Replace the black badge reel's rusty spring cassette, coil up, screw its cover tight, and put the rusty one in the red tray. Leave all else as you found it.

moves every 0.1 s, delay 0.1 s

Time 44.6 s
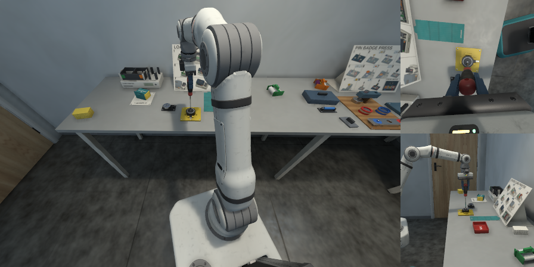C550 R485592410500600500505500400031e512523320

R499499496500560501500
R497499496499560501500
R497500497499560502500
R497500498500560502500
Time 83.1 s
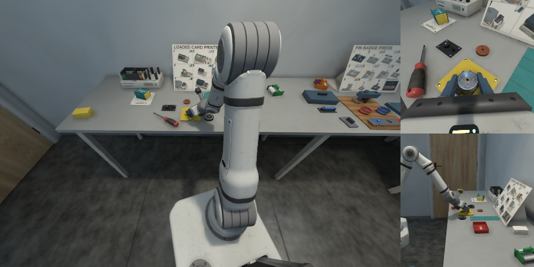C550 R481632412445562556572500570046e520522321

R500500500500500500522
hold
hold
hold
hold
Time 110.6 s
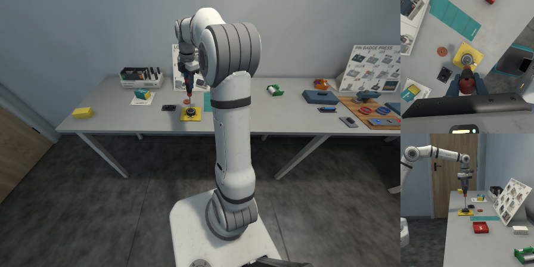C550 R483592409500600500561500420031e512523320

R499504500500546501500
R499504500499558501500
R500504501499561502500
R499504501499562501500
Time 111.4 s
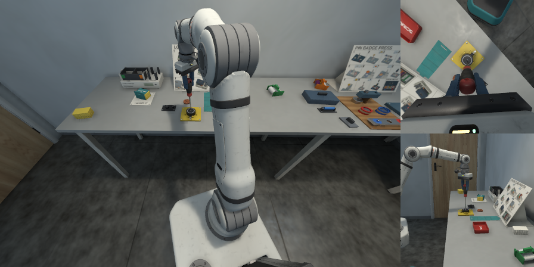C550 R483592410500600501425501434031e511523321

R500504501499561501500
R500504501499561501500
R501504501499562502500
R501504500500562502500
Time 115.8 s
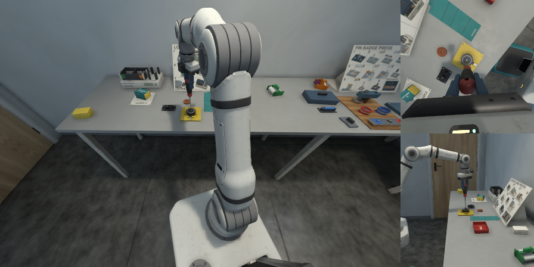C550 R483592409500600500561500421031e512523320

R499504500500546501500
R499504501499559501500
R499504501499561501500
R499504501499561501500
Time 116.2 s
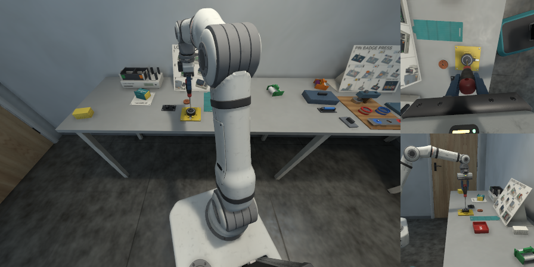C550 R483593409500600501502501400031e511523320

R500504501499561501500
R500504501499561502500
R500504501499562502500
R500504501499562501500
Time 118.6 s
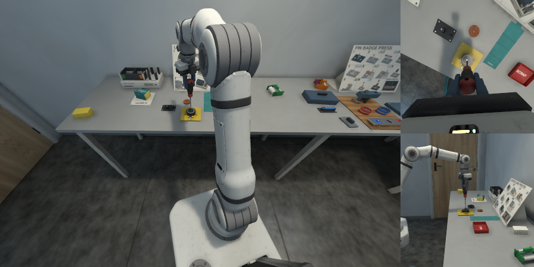C550 R483593410500600500582500557031e512523320

R500495501499497500500
R500495501500477500500
R500497500501454499500
R500499500501442499500
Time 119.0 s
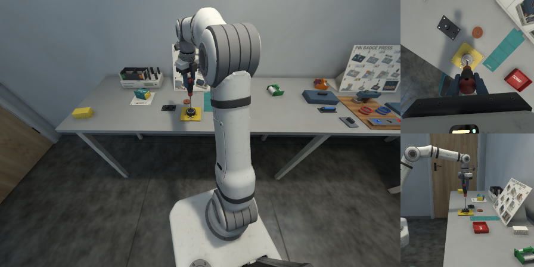C550 R483591410500600500567500574031e512523321

R500499501500440499500
R500500501500440499500
R499500501500440499500
R499500500501440499500
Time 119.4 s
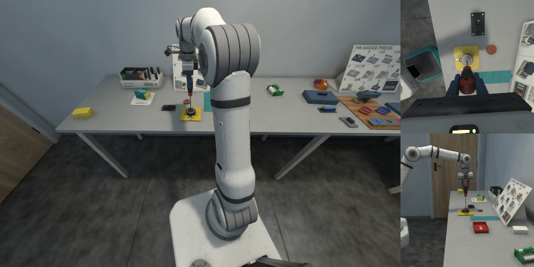C550 R483591410500600500488500599031e512523321

R499500500501440499500
R500500500501440498500
R499499500500440498500
R499499499500440498500
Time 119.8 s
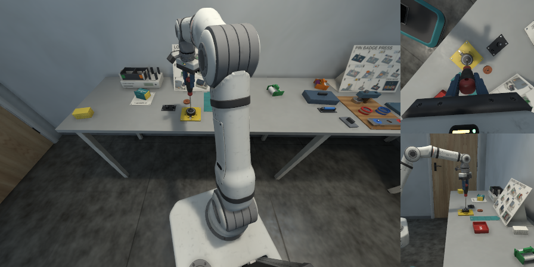C550 R483592410500600500417500555031e511523321

R499500499500439499500
R500500499500439499500
R500500499500440499500
R500500499501440499500
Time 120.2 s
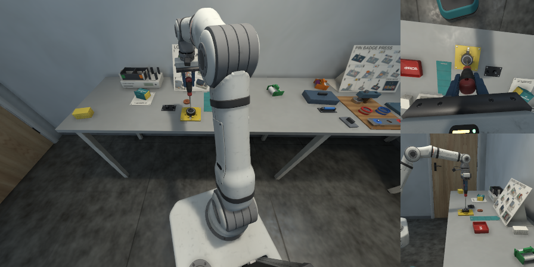C550 R483592410500600500404500472031e511523321

R500499499501440499500
R500499499501440499500
R500500499500440498500
R500500499500440498500
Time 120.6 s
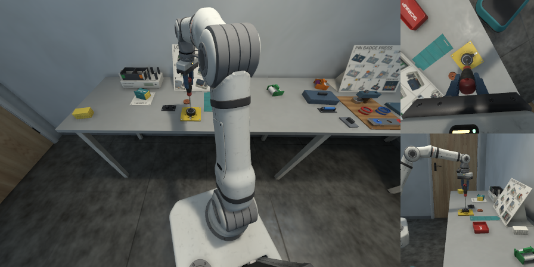C550 R483592410500600500459500409031e511523320

R500500499500440499500
R501500499501440499500
R502500499501443499500
R501503500500463499500
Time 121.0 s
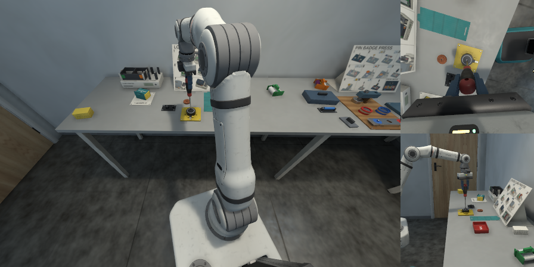C550 R483592409500600500543500410031e511523320

R500506500500490500500
R499506500500522501500
R499504500500546501500
R499504501499558501500
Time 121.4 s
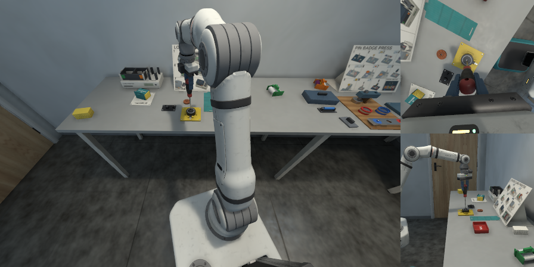C550 R483593409500600501543501410031e511523320

R499504501499561501500
R500504501499561502500
R500504501499561502500
R500504501499562501500
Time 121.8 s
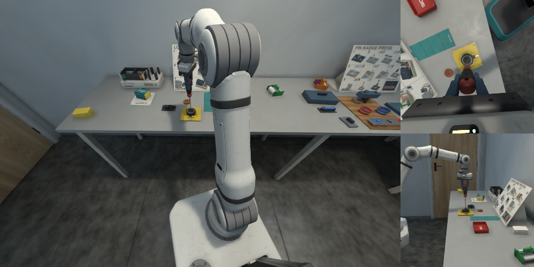C550 R483593410500600501460501408031e511523320

R499504501499562501500
R500504501499561501500
R500504501499561502500
R500504501499561502500
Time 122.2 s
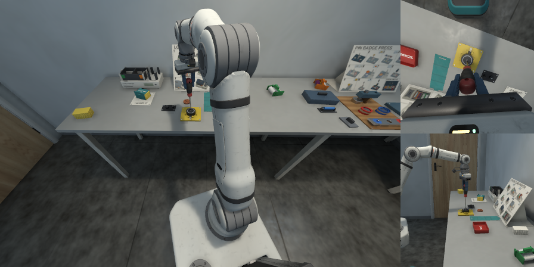C550 R483593410500600500404501471031e511523321

R500504501499561502500
R500504501499561502500
R501504500499562502500
R501504500500562502500
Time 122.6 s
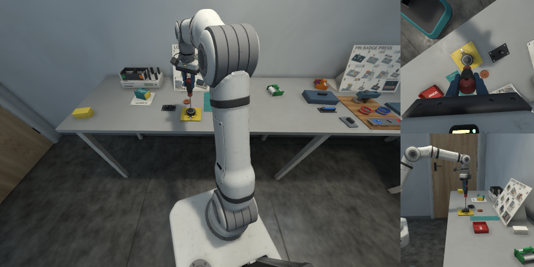C550 R483593410500600500416500554031e511523321

R500504500500561501500
R500504500499561501500
R500504500499562502500
R501504500500562502500
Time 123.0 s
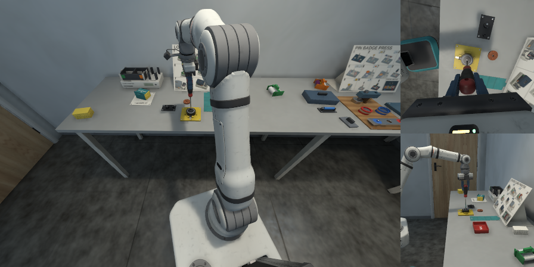C550 R483593410500600500487500599031e511523321

R500504500500561501500
R500504500499561501500
R500504500500557501500
R500504500500538501500
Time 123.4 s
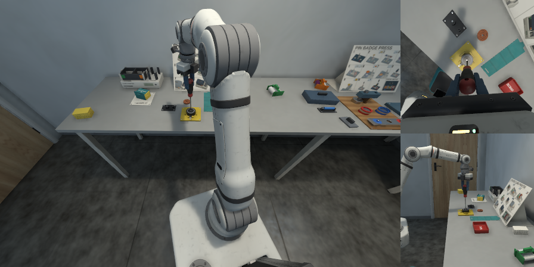C550 R483593410500600500567500574031e511523321

R500504500
hold
hold
R500499500
R500495500500497500500
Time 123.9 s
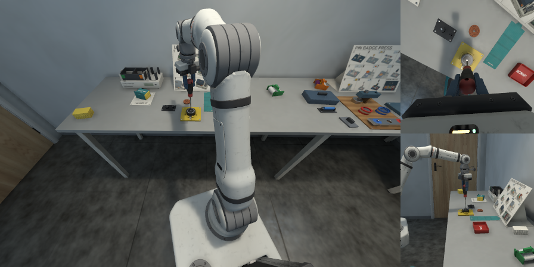C550 R483593410500600500582500558031e512523321

R500494501500477500500
R500496501500454499500
R500500501500442499500
R500500501501440499500
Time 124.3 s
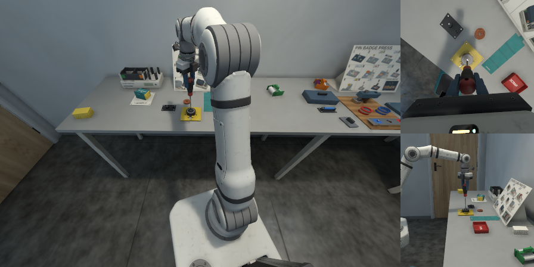C550 R483591410500600500559500581031e512523321

R500500500501440499500
R500500500500440499500
R499500500500440499500
R499500501500440499500
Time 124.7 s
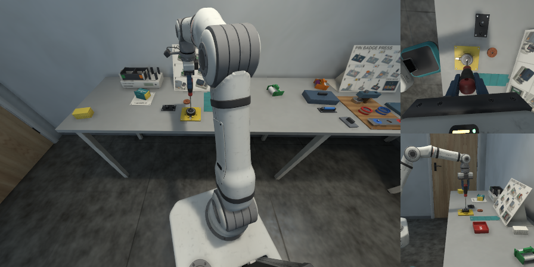C550 R483592410500600500477500597031e512523321

R499499500501440499500
R499500500501440498500
R499500499501440498500
R499500499500440499500
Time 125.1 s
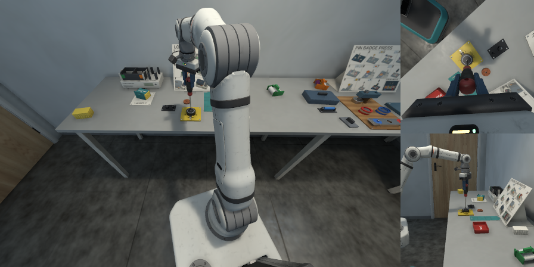C550 R483592410500600500411500546031e511523321

R500499499500440499500
R500499499500440499500
R500500499501440498500
R500500499501439498500
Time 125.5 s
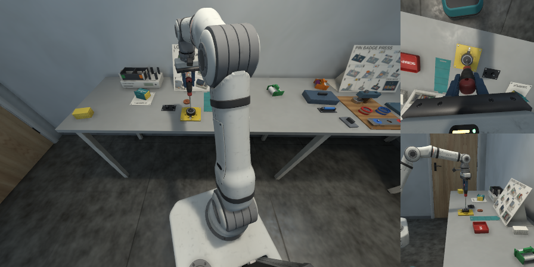C550 R483592410500600500408500462031e511523321

R500500499500439499500
R500499499500440499500
R500500499500440499500
R501500499501440499500
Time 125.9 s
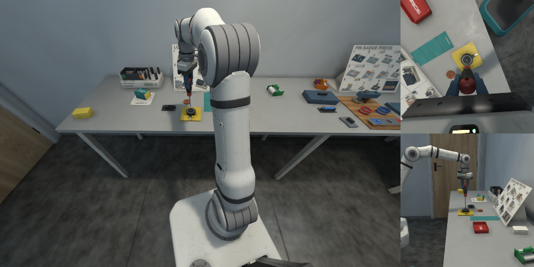C550 R483592410500600500469500405031e511523320

R501500499501440499500
R501500500501444499500
R501503500500464499500
R500506500500490499500
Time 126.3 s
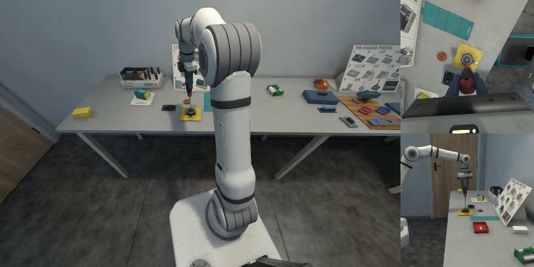C550 R483592409500600500551500414031e512523320

R500505500500521500500
R499504500500546501500
R499504501499558502500
R499504501499561502500
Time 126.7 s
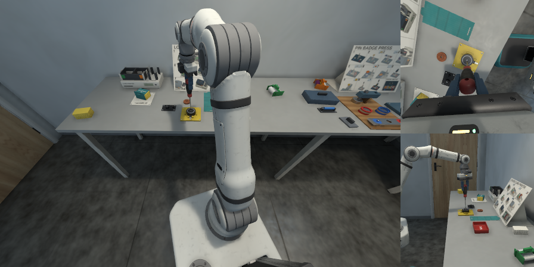C550 R483593409500600501534501406031e511523320

R499504501499561502500
R499504501499561501500
R499504501499562501500
R500504501499562502500
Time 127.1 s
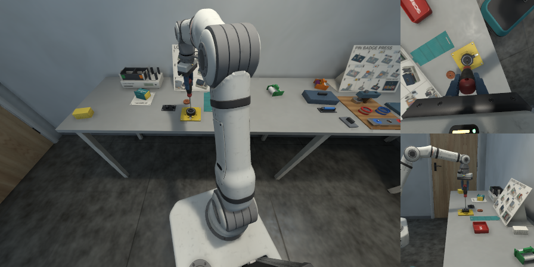C550 R483593410500600501451501413031e511523321

R500504501499561502500
R500504501499561502500
R500504501499561501500
R500504500500562502500
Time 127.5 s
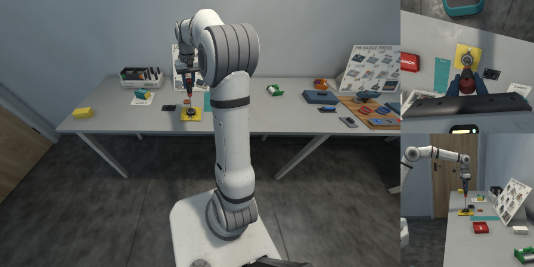C550 R483593410500600500402500482031e511523321

R500504500500562502500
R500504501499561502500
R500504501499561502500
R501504500499561502500
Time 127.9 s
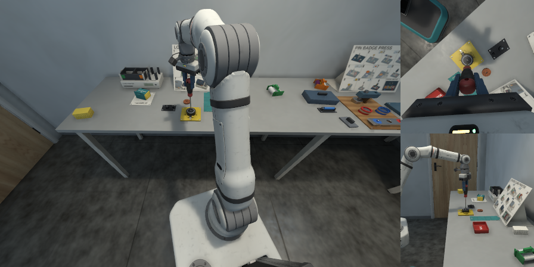C550 R483593410500600500422500563031e511523321

R501504500500562502500
R500504500500562501500
R500504500499561501500
R500504500500561501500
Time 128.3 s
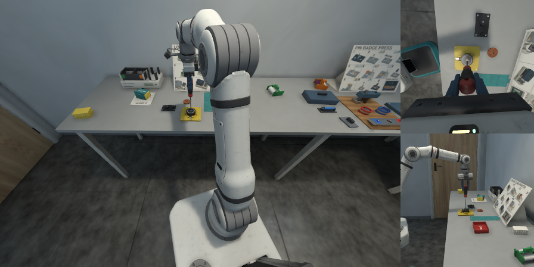C550 R483593410500600500498500600031e511523321

R501504499500562502500
R500504499500558501500
R500504500499537501500
R500504501499515500500
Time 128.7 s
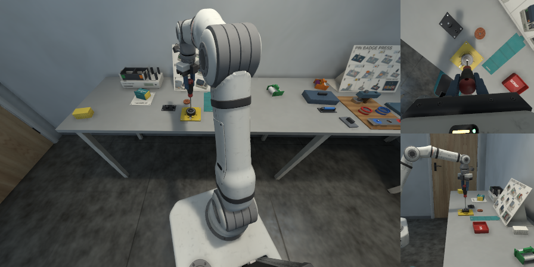C550 R483593410500600501574500567031e512523320

hold
hold
R500499500
R500495500500497500500
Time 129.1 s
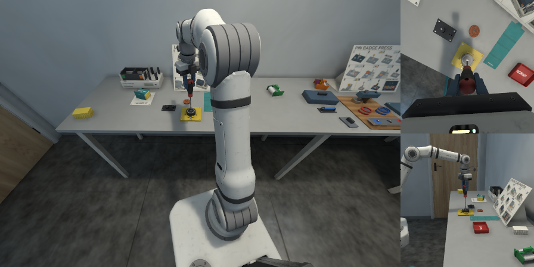C550 R483593410500600500582500558031e512523321

R500494500500477499500
R500497500500454499500
R500500501500442499500
R500500501500440499500
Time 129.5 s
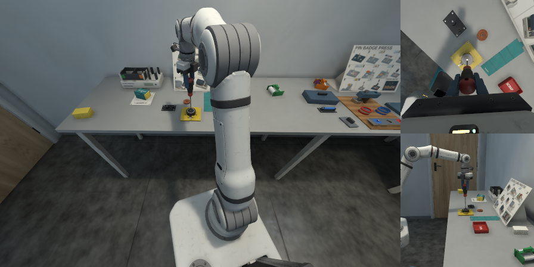C550 R483592410500600500550500587031e512523321

R500499501501440499500
R499500501501440499500
R499500500500440499500
R499500500500440499500
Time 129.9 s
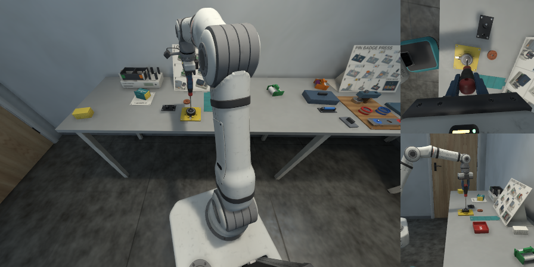C550 R483592410500600500467500594031e511523321

R499500500500440499500
R499500500500440499500
R499499499500440499500
R499499499501440499500
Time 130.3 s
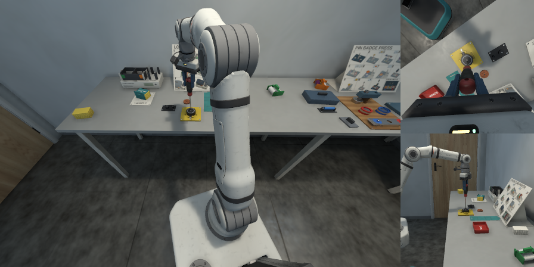C550 R483592410500600499407500536031e511523321

R500499499501440499500
R500500499501440498500
R500500499500440498500
R500500499500439499500
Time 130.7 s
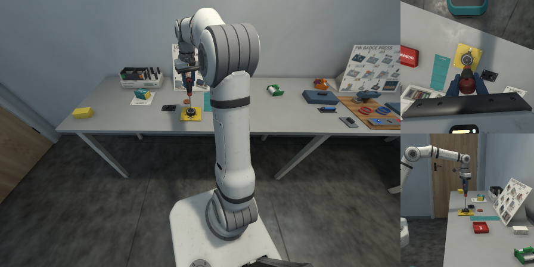C550 R483592410500600500412500452031e511523321

R500500499500439499500
R500500499501440499500
R500499499501440499500
R501499499501440499500
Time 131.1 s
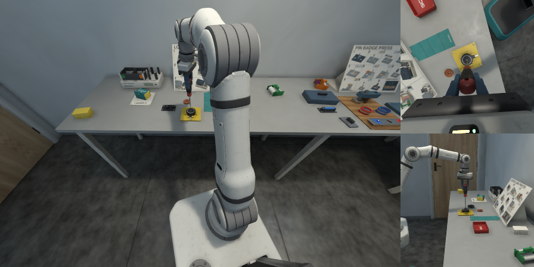C550 R483592409500600500480500402031e511523320

R501500499501440499500
R501501499500444499500
R501503500500464499500
R501506500500486499500
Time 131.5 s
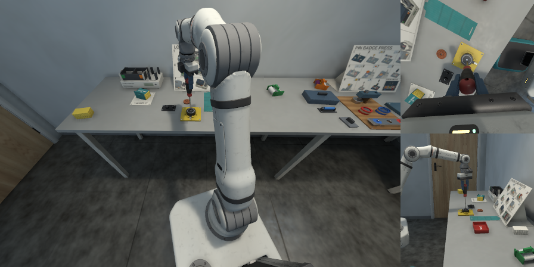C550 R483592409500600500557500418031e512523320

R500505499
R500504500500500500500
hold
hold
